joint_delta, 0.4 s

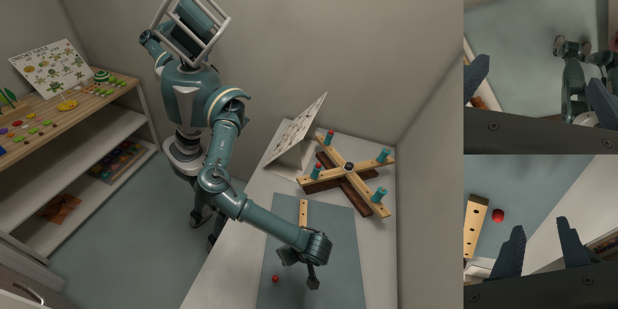R joints 91 141 -104 78 -72 94 38, -39 -632 120, 10 37 -92, -98 21 -3, 36. L joints 155 85 -119 125 -65 115 -136, 284 362 351, 1 0 -100, -1 -100 0, 110. Torso joints 432. Base. Camera -358 -762 865, 43 56 -71, 79 -61 0

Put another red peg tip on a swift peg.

R573444407254511526382500 L500499500499500500500500 B500500500
